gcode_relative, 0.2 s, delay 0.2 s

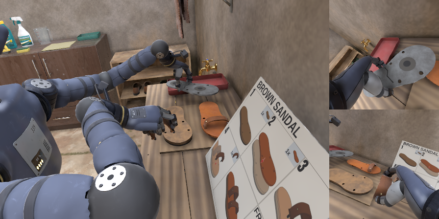R 455 58 123, 33 37 -87, 95 -11 31, 61, tips 15 9 124, 24 85 125, 6 85 125, -10 43 55, -22 42 50. L 605 436 78, 6 -7 -100, -69 -72 1, 72, tips 15 -4 124, 24 -91 125, 6 -91 125, -10 -42 56, -22 -41 51. Camera 440 -524 518, 5 87 -50, 98 -13 -12

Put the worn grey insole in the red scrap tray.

T1 G91 G1 X0.0 Y0.0 Z0.0 A0.0 B0.0 C0.0 S46.3
T2 G91 G1 X12.8 Y28.5 Z-0.2 A-0.2 B0.1 C8.5 S57.1
